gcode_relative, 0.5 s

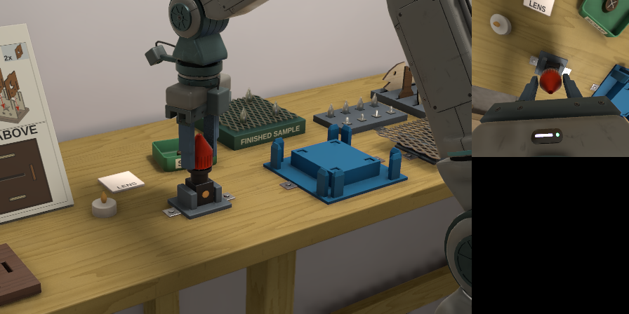R 550 127 90, 0 1 -100, 44 -90 0, 51. Camera -432 680 576, 78 -49 -40, -53 -85 1

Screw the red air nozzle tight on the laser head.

G91 G1 X0.4 Y-0.3 Z0.1 A-0.1 B0.0 C48.1 S50.6
